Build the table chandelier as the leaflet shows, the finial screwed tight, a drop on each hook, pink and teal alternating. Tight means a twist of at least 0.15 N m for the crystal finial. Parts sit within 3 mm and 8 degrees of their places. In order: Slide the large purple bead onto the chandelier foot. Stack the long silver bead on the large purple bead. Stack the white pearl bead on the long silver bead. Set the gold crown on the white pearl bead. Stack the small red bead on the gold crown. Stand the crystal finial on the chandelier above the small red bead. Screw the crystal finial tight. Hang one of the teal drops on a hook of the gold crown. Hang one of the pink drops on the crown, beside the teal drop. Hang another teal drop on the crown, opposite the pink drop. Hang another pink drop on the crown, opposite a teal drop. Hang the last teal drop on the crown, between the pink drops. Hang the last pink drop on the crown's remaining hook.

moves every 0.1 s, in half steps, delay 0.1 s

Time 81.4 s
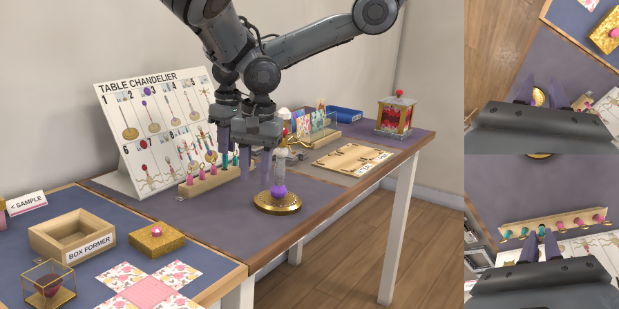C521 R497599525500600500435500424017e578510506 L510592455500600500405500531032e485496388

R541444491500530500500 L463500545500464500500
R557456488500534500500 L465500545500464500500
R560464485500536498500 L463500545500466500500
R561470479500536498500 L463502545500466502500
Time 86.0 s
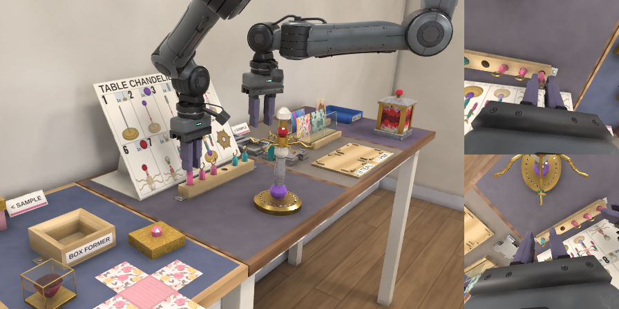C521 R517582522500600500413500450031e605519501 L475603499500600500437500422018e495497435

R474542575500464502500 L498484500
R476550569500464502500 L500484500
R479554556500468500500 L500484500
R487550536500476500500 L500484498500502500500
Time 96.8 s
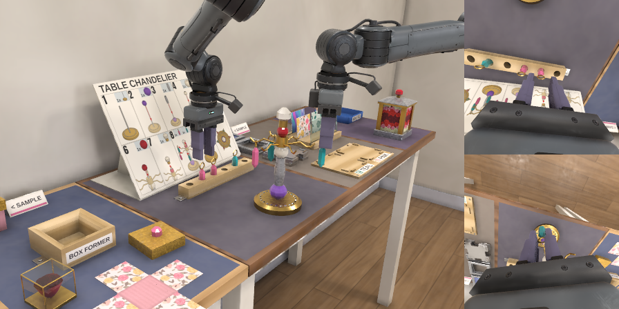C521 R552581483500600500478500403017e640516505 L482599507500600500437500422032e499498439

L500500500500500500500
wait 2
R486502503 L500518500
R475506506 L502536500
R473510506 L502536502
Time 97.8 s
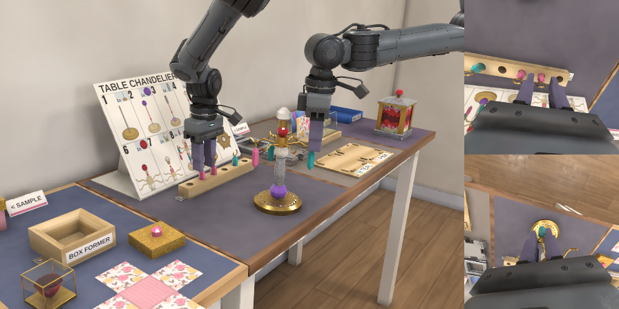C521 R546584484500600500478500403017e634518503 L482607507500600500437500422032e503496445

R492506502500498500514
R494504501
hold
hold
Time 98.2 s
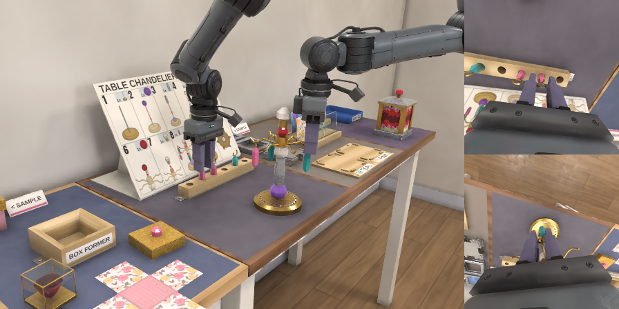C521 R544586485500600500479500402023e633518502 L482607507500600500437500422018e503496446

hold
L500500500500500500492
hold
hold
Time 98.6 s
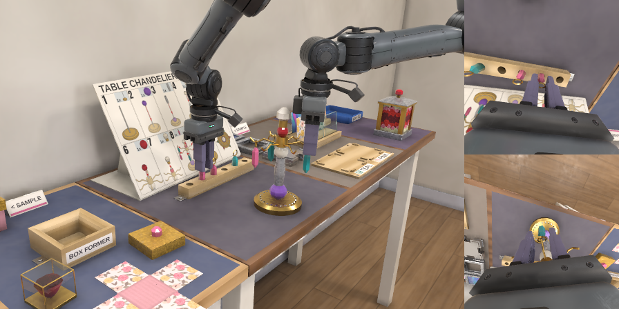C521 R544586485500600500479500402031e633518502 L482607507500600500437500422018e503496446

R503470503500502500500 L500478500
R505442511500504500500 L502454500500502500500
R496438538500510500500 L506432489500506500500
R485446565500514498500 L514420472500510498500
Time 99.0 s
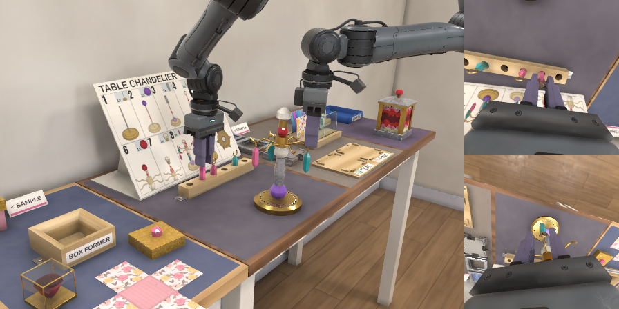C521 R545579486499600500477500403031e634518502 L483602507500600500436500423018e501498441

R475464581500516498500 L523426448500516498500
R468484589500516500500 L534440429500518500500e486524417
R460500591500516500500 L544452419500520500500
R453510586500516500500 L543458417498520498500e488510425
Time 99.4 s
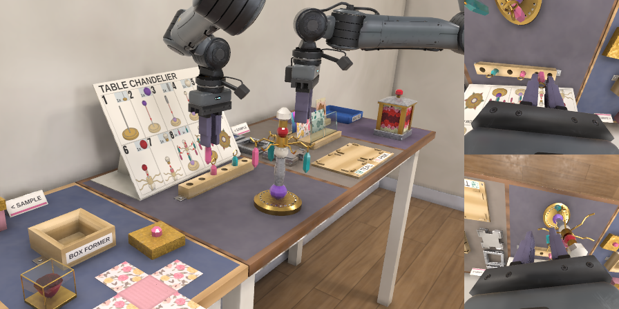C521 R540571502500600499466499406031e631519498 L487587497500600501429500430018e496503423

R443520578502516500500 L546466418498520498500e457480434
R433528570502516500500 L554472421498520498500e438460440
R427536559502516502500 L564478420498520498500e446460448
R427544549500516502500 L574484425498520498500e458466458
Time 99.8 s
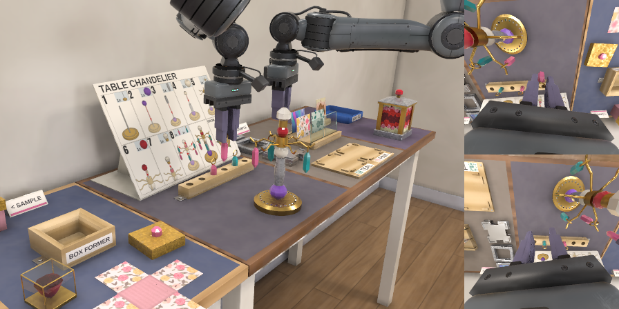C521 R528575520500600499455500411031e616520499 L498578480499600501419500442018e489500408

R427552541500516500500 L582494433500520498500e466468475
R426554537500516500500 L586500442500520498500e472472492
R434558533502516500500 L592508451500520498500e480480513
R446560526502514502500 L594514461500520498500e488486531
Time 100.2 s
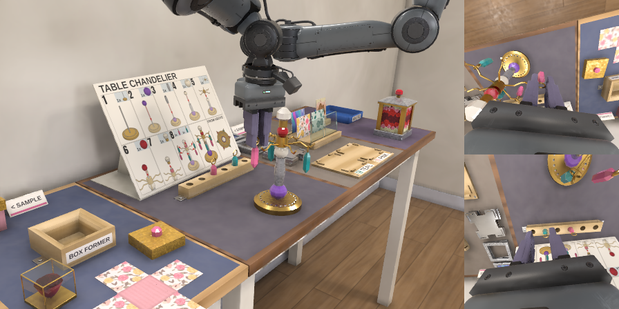C521 R512586529500600499444499417031e597517504 L515576465499600501411499454018e481493402

R467554516500512502500 L587516479498520498500e502500547
R483542508 L577518497498518498500e519514549
R495524505 L547516518500512498500
L515510532500506500500
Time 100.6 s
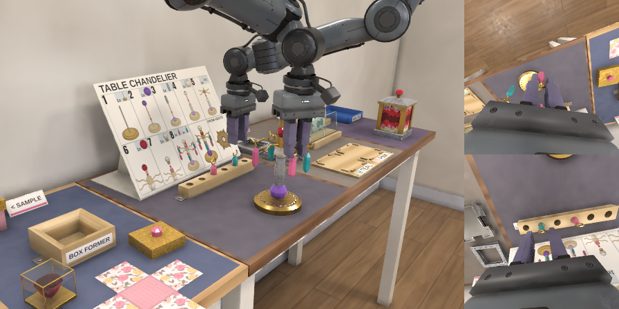C521 R503598533500600499438499422031e584512507 L534580460500600500405500468018e481493410

L499504525
R500500500500502500500
hold
hold
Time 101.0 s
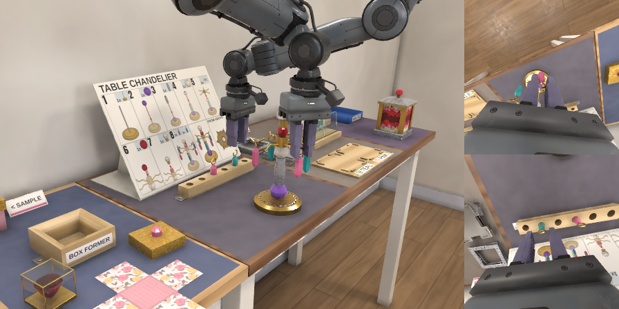C521 R503599533500600499437499422031e584512507 L536581465500600500404500471018e484495415

hold
hold
hold
R500518500 L495502515
R500536500 L492504528
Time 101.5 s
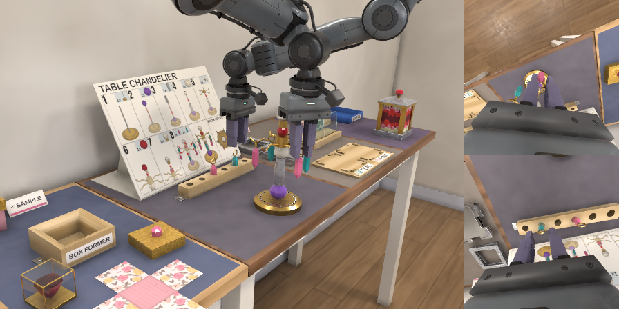C521 R503599533500600499437499422031e584512507 L536581464500600500404500470018e484495415

R500538502 L492508530
R500530500502500500481 L495514522
R500518500 L495514515
R500508498 L497512513
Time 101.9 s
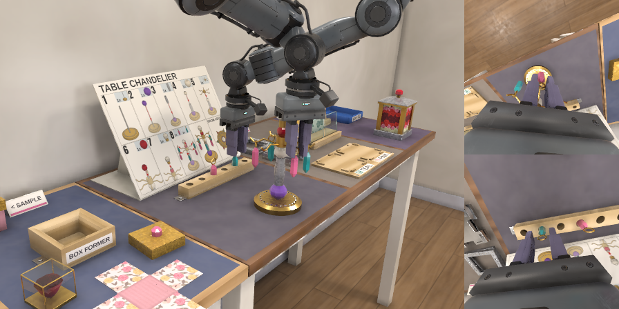C521 R503606534500600499437500423031e580510509 L534583470500600500404500470018e485495418

R500504500 L498510511
L498506509500500500514
hold
hold
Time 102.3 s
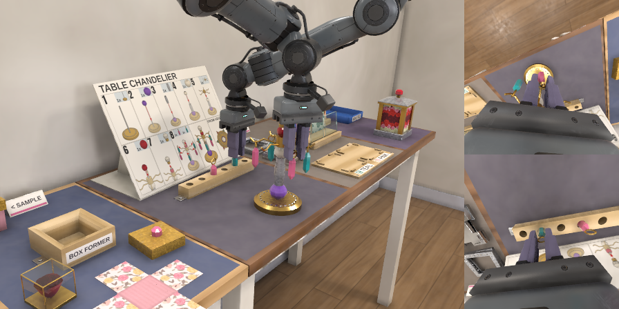C521 R503607533500600500437500422018e579510509 L533585472500600500404500470018e486495420

R500502500500500500492
hold
hold
hold
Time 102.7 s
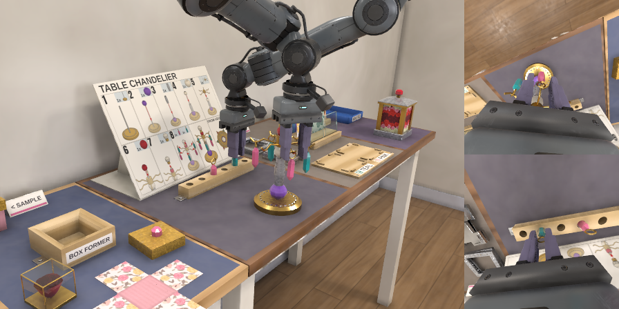C521 R503607533500600500437500422017e579510509 L533585473500600500404500470032e485495420

R502482500 L502498471
R502462500 L498498443500498500500
R501448496500494500500 L472502430500488500500
R499438496500488500500 L441504437500476500500e466476417
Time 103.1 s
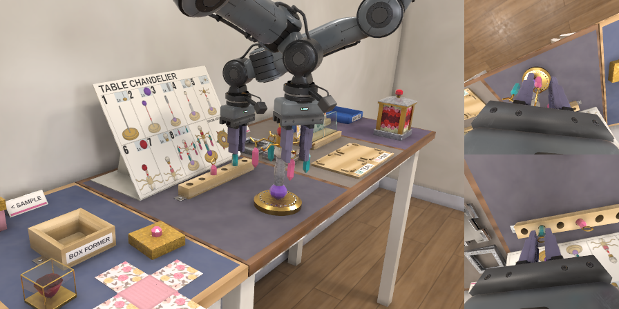C521 R503603533500600500437500422017e582511508 L533585466500600500405500470032e484495414

R499436486500478500500 L422508443500472500500e464468418
R500440473500466500500 L418510452500472500500e471466422
R502446461500460498500 L413512458500472500500e476466429
R503452456500462498500 L410514462500472500500
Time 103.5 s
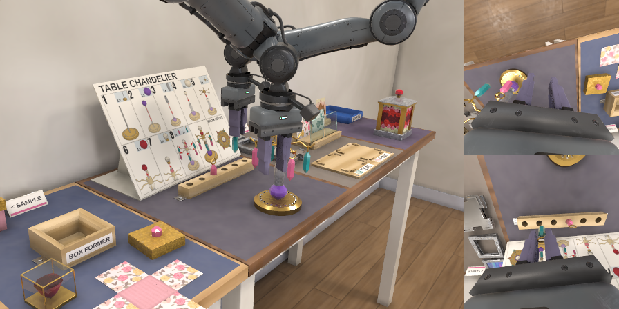C521 R503590530499600500451500413017e589514506 L518587454500600500412500452032e477489397

R501458451498462500500 L409514467500472500500
R502462444498462500500 L409512469500472500500
R501468440500462500500 L412512472500472500500
R503478438500462500500 L419512475500474500500
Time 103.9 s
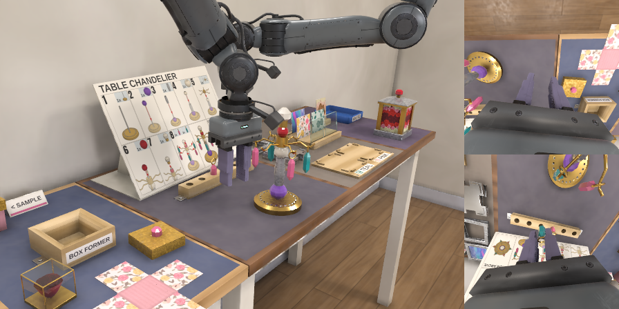C521 R504580519500600500478500402017e593516504 L498589446500600499424500434032e474483385

R502486436500460498500 L437510481500480500500
R502490434500460498500 L454506486500486502500
R502494434500462500500 L476502493502492502500e495490495
R504498434498462500500 L495502497
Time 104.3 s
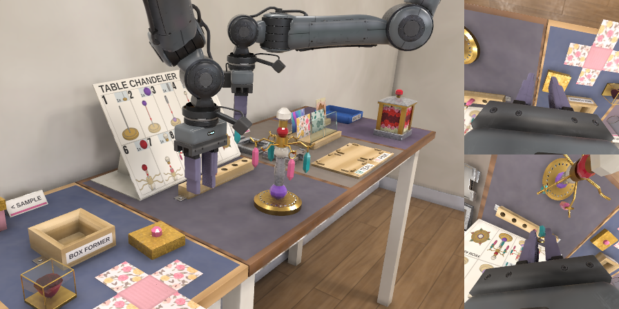C521 R504576505500600500508500400017e594516501 L484591442500600500436500423032e474480380

R502502434498462500500 L500500502500500500500
R502504434500462500500
R504508434500462500500
R503508432500462500500
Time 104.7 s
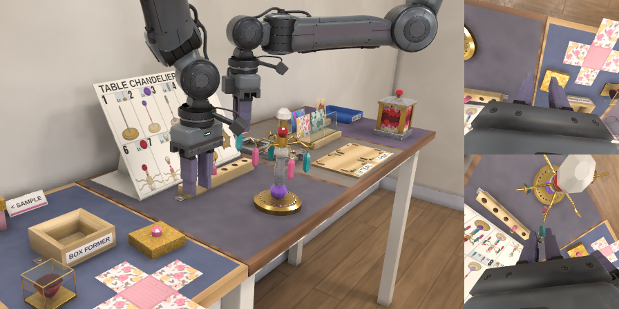C521 R505576491500600500537500407017e595517498 L483592442500600500437500423032e473479381

R506510433500462500500
R511510436500462500500
R521512444498464500500
R529514457498466500500
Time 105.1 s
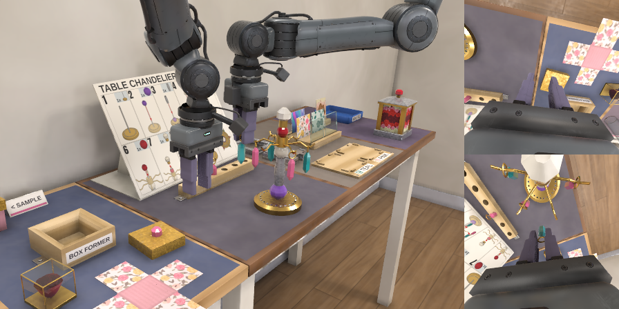C521 R506578476500600501562500421017e594516496 L483592442500600500437500423032e473479381

R533514484500480500500
R528510508500494500500
R517504511
hold
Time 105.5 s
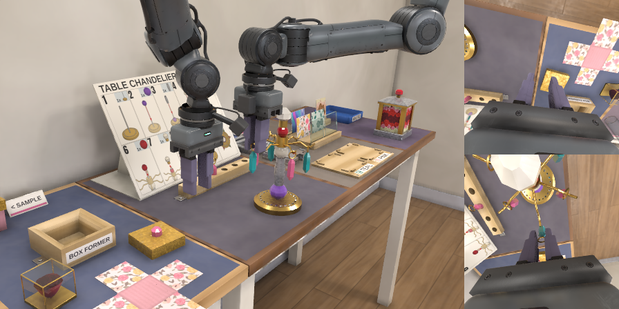C521 R513581472500600500574500432017e599518496 L483592442500600500437500423032e473479381

R500500500
hold
hold
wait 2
R509502512
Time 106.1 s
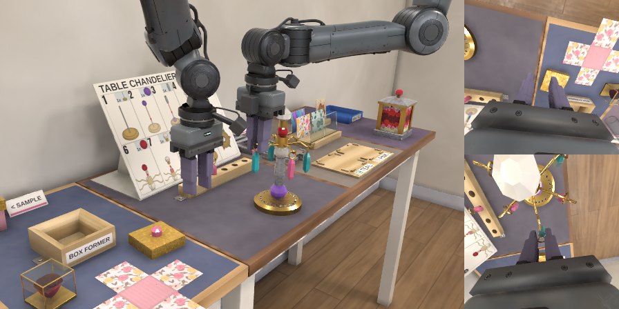C521 R513581472500600500574500432017e599518496 L483592442500600500437500423032e473479381

R519504520
R521510522
R516514517
R511514512
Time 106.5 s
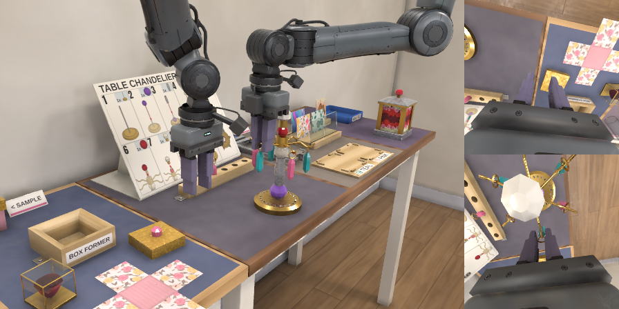C521 R516582476500600500573500432017e603518497 L483592442500600500437500423032e473479381

R510512510
R508510508
R506506507500500500514
hold
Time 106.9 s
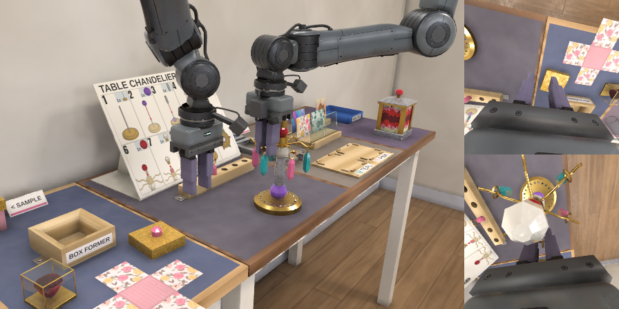C521 R519585478500600500574500432017e605519499 L483592442500600500437500423032e473479381

hold
hold
hold
hold
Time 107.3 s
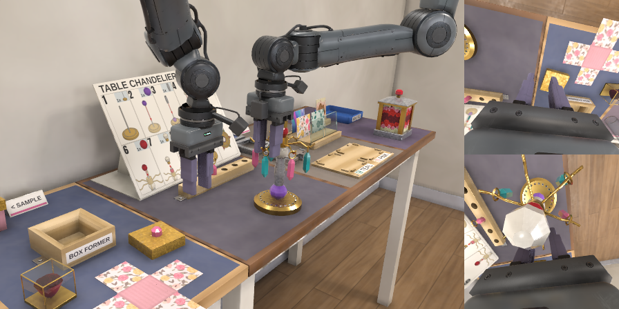C521 R519585478500600500574500432031e605519499 L483592442500600500437500423032e473479381

hold
hold
R501472496 L502500528500500502500
R508444488 L505500560503500503500
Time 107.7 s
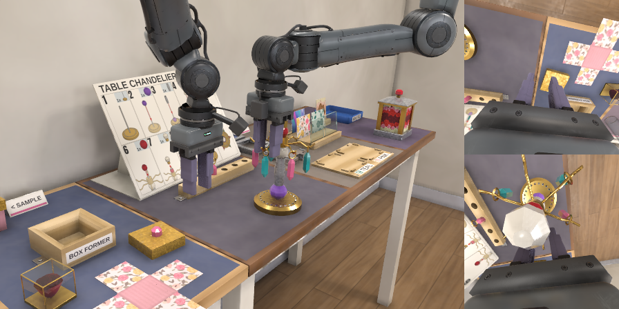C521 R519585478500600500574500432031e605519499 L483592442500600500437500423032e473479381

R531438475 L509500586503500503500
R557448463 L510502592503500503500
R577466457 L511500598503500503500
R582480455 L511500598503500503500
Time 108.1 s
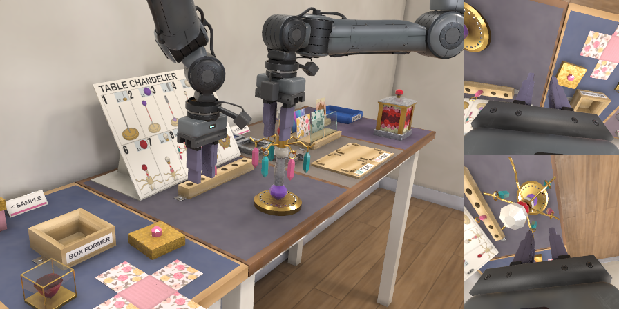C521 R525573473499600500573500432031e612519494 L484592458498600502437500423032e474484393

R588488462 L509502598503500505500e513514585
R593492476e574494510 L509504598503500505500
R594494498 L510504600505500503500
R591494521 L511504596505500503500
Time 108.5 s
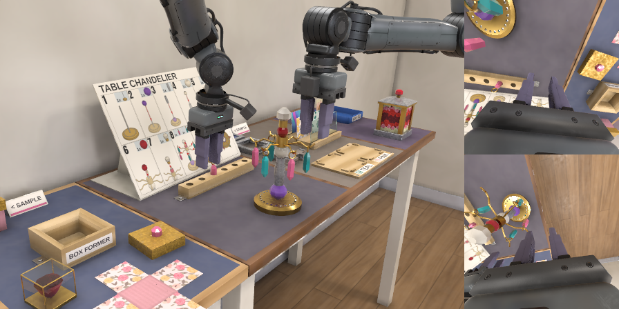C521 R545570465499600500573501432031e628519496 L487592480494600504437500423032e477488412

R587494540 L509506596503500505500
R579494554 L507510599503500505500
R571494564 L506514593503500503500
R564494570 L505516581503500503500
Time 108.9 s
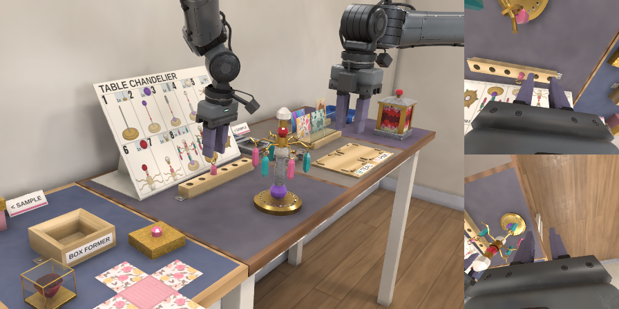C521 R564568473499600500573500432031e648514501 L489594501492599507437500423032e485490430

R559496571 L505520560503500503500
R552496569 L502524538
R539496555 L500516516
R525498540
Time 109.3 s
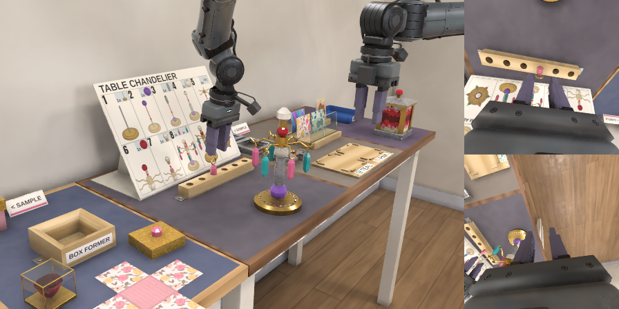C521 R577567488500600499574500432031e665505498 L490598515490599508437500423032e495490445

R511498520
hold
hold
hold
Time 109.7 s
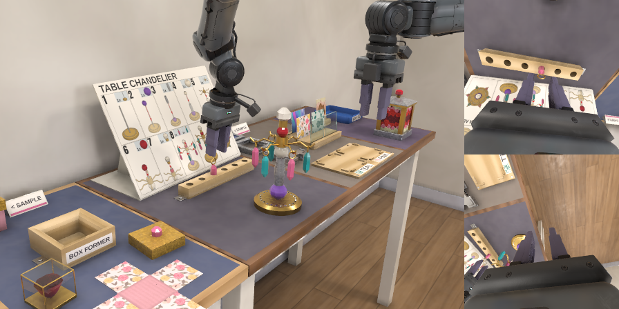C521 R580566494500600500573500432031e669502494 L490599516490599508437500423032e496490446

hold
hold
hold
L497518503
L495536505
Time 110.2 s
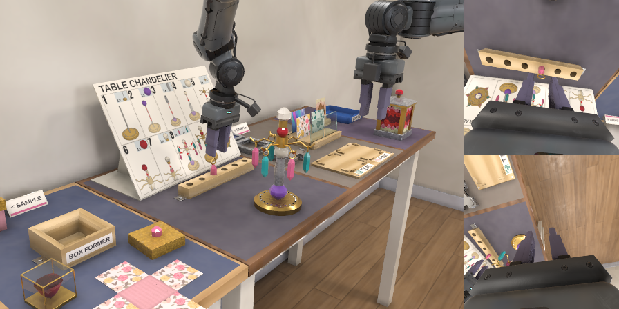C521 R580566494500600500573500432031e669503495 L490599516490599508437500423032e495490445

L499538504
L498528502502500502481
L498518500
L500510500
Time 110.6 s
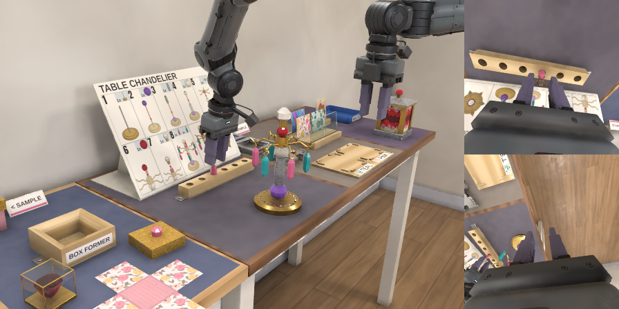C521 R580566494500600500573500432031e669503495 L489606516489599509437500423032e502492450

L498504502
hold
hold
L500502500500500500492
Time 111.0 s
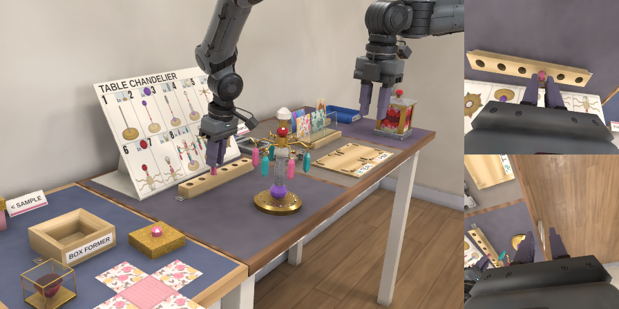C521 R580566494500600500573500432031e669503495 L489607517489599509437500423018e504492451

hold
hold
L500486500e483494496
L500470500
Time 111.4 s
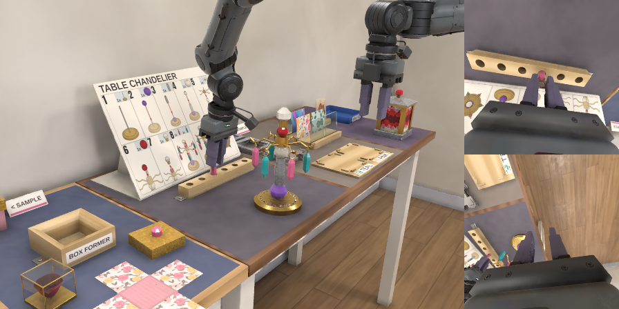C521 R580566494500600500573500432031e669503495 L489607517489599509437500423018e504492451

L498460500
L502456500
L510456500498512500500
L518460500498524500500
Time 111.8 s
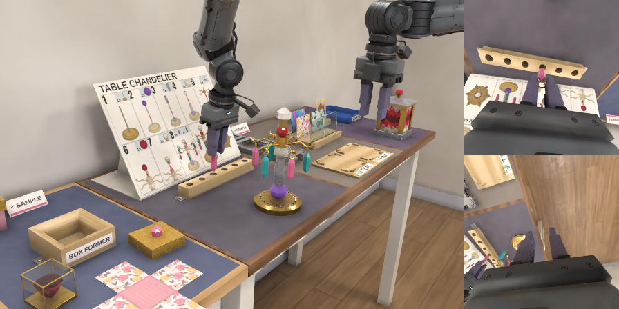C521 R580566494500600500573500432031e669503494 L489598517489599509436500423018e496490447

L529468500500532498500
L538474498500536498500
L544480496500536500500
L545484498500536500500e488488501
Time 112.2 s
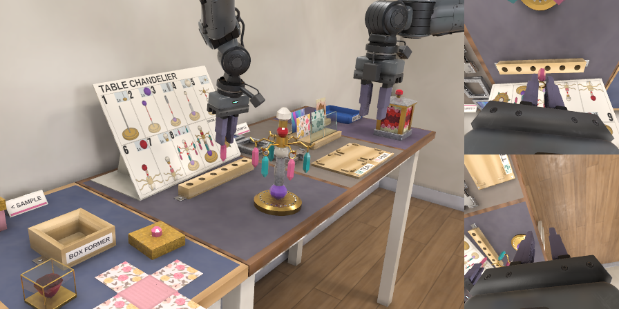C521 R580566494500600500573500432031e669503494 L496591516492599511419500442018e490488443

L545486498500538500500
L547486498500538500500
L549488498500536500500
L547490498500536500500
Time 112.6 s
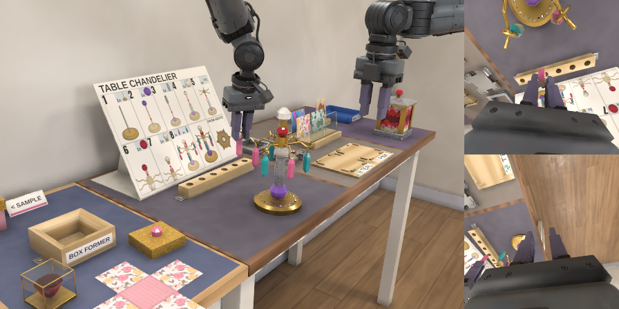C521 R580566494500600500573500432031e669503494 L505589516495599513407500463018e488486443

L547490500500536498500
L549490498500536498500
L547492498500536500500
L547492498500536500500e504488518
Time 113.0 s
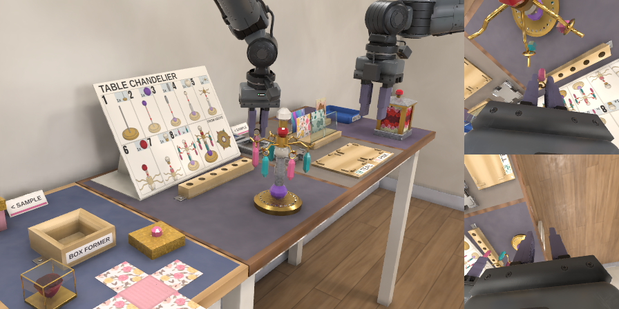C521 R580566494500600500573500432031e669503494 L517586515499599514400500494018e488484444

L547492498500536500500
L547490498500538500500
L548492494500538500500
L548492494500536500500
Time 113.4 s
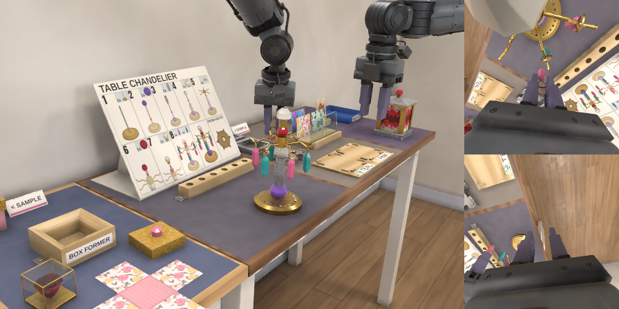C521 R580566494500600500573500432031e669503495 L527584515503599514402500522018e489482448

L548492494500536500500
L547492492498536500500
L547492490500536500500
L544492486500536500500
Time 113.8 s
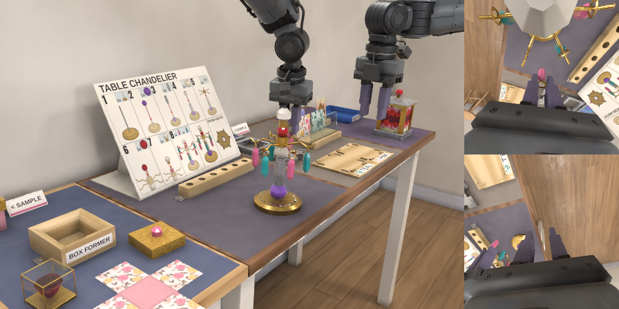C521 R580566494500600500573500432031e669503495 L538582513507599512412500548018e491481451

L536494478500534500500e501488512
L527494472500528500500
L510498469500516498500
L496502472
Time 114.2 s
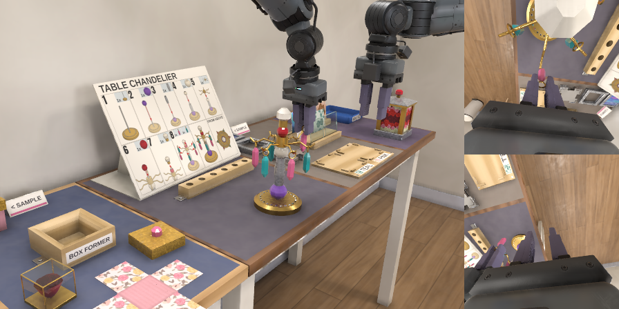C521 R580566494500600500573500432031e669503494 L545581508509599511426500567018e492479453

L493502485
hold
L500500500
hold
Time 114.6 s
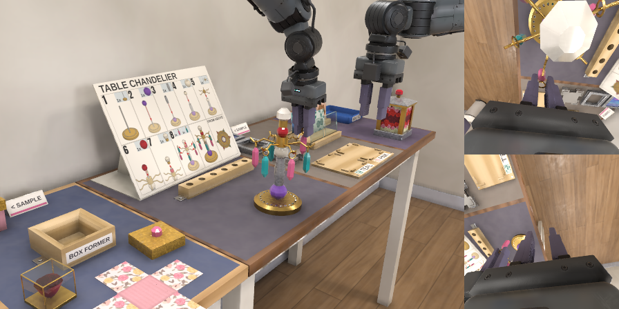C521 R580566494500600500573500432031e669503494 L543582505510599510426500567018e489479451

hold
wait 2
L492500490
L483502479
L481508478
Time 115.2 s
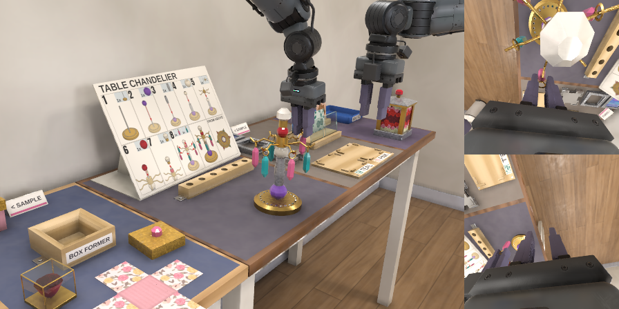C521 R580566494500600500573500432031e669503494 L543581504510599510426500567018e488479450

L484514483
L489514486
L492512490
L492510492
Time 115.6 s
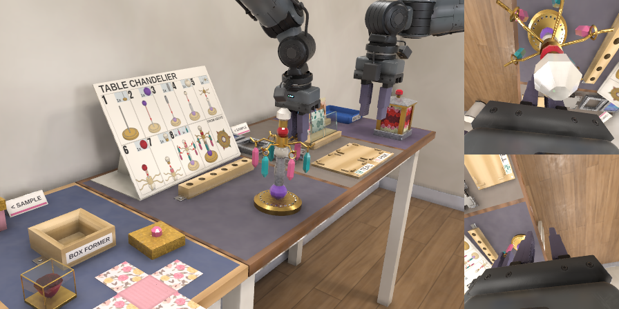C521 R580566494500600500573500432031e669503494 L539584500510599510426500567018e486480446

L492508493500500502514
hold
hold
hold
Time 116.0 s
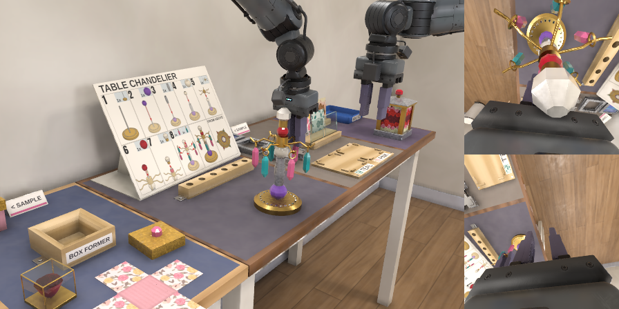C521 R580566494500600500573500432031e669503494 L538585499509599511426500567023e485480445

hold
hold
hold
hold
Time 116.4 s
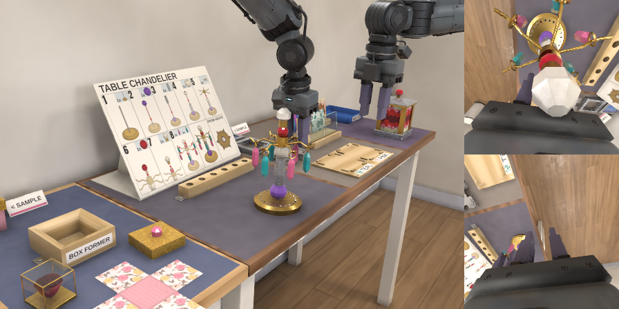C521 R580566494500600500573500432031e669503494 L538585499509599511426500567032e485480445

L513484512
L524466525
L530454534e514480536
L530450532
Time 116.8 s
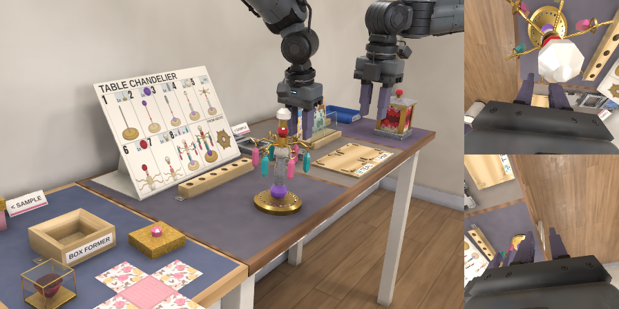C521 R580566494500600500573500432031e669503494 L541581502509599511426500567032e486479447

L527446531
L524448525
L518454519
L513464512
